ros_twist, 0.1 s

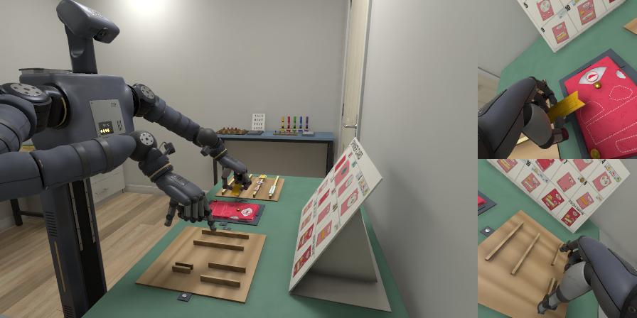R 487 -174 92, 0 0 -100, 100 7 0, 72, tips 15 -12 123, 15 105 124, 6 44 74, -10 40 66, -21 39 60. L 480 195 44, 0 0 -100, -99 -16 0, 14, tips 17 -26 107, 18 -67 108, 6 -44 69, -10 -41 62, -21 -40 56. Camera 798 -727 412, -31 92 -24, 95 31 -2

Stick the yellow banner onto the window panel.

right_twist: {linear: {x: 0.000, y: 0.000, z: 0.000}, angular: {x: 0.00, y: 0.00, z: 0.00}}
right_gripper: {position: 0.072}
right_thumb: {thumb_x: 0.000, thumb_y: 0.000, thumb_z: 0.000}
right_index: {index_x: 0.000, index_y: 0.000, index_z: 0.000}
right_middle: {middle_x: 0.000, middle_y: 0.000, middle_z: 0.000}
right_ring: {ring_x: 0.000, ring_y: 0.000, ring_z: 0.000}
right_little: {little_x: 0.000, little_y: 0.000, little_z: 0.000}
left_twist: {linear: {x: -0.081, y: -0.203, z: -0.034}, angular: {x: -0.01, y: -0.06, z: 0.08}}
left_gripper: {position: 0.000}
left_thumb: {thumb_x: 0.000, thumb_y: 0.000, thumb_z: 0.000}
left_index: {index_x: 0.000, index_y: 0.000, index_z: 0.000}
left_middle: {middle_x: 0.000, middle_y: 0.000, middle_z: 0.000}
left_ring: {ring_x: 0.000, ring_y: 0.000, ring_z: 0.000}
left_little: {little_x: 0.000, little_y: 0.000, little_z: 0.000}
